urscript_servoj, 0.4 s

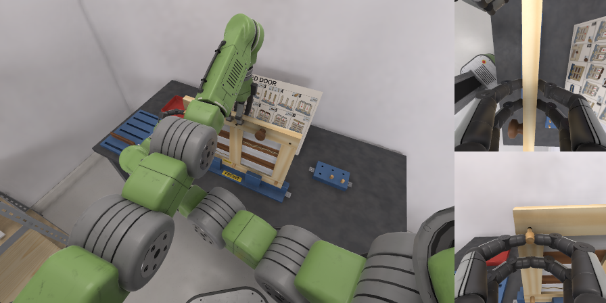R joints -43 37 26 23 69 93 -25, 703 45 1006, 81 -57 -14, -58 -81 -1, 8, tips 18 -12 131, 18 12 131, -18 5 129, -18 -5 129. L joints -31 70 11 29 123 144 -61, 622 -127 1056, 0 0 -100, 82 -58 0, 15, tips 18 15 145, 18 -16 146, -18 -16 146, -18 15 146. Torso joints 694. Base. Head -9 52. Camera 111 -12 1534, 61 -9 -79, -15 -99 0
servoj([-0.7485, 0.6413, 0.4539, 0.4099, 1.2129, 1.6265, -0.4408]) # right
rq_move(239) # right
set_thumb([0.018, -0.012, 0.131]) # right
set_index([0.018, 0.012, 0.131]) # right
set_middle([-0.018, 0.005, 0.129]) # right
set_ring([-0.018, -0.005, 0.129]) # right
servoj([-0.5445, 1.2296, 0.1989, 0.5050, 2.1455, 2.5094, -1.0643]) # left
rq_move(225) # left
set_thumb([0.018, 0.015, 0.145]) # left
set_index([0.018, -0.016, 0.146]) # left
set_middle([-0.018, -0.016, 0.146]) # left
set_ring([-0.018, 0.015, 0.146]) # left
set_torso([0.694])
set_base([0.000, 0.000, 0.0000])
set_head([-0.1497, 0.8999])

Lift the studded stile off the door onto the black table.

servoj([-0.8249, 0.4914, 0.5860, 0.4816, 1.1675, 1.8074, -0.5412]) # right
rq_move(254) # right
set_thumb([0.018, 0.007, 0.117]) # right
set_index([0.018, -0.017, 0.107]) # right
set_middle([-0.018, -0.020, 0.108]) # right
set_ring([-0.018, 0.020, 0.108]) # right
servoj([-0.5460, 1.2330, 0.1966, 0.5041, 2.1469, 2.5048, -1.0683]) # left
rq_move(255) # left
set_thumb([0.018, -0.016, 0.126]) # left
set_index([0.017, 0.028, 0.116]) # left
set_middle([-0.019, 0.029, 0.114]) # left
set_ring([-0.019, -0.027, 0.119]) # left
set_base([0.000, 0.000, 0.0002])
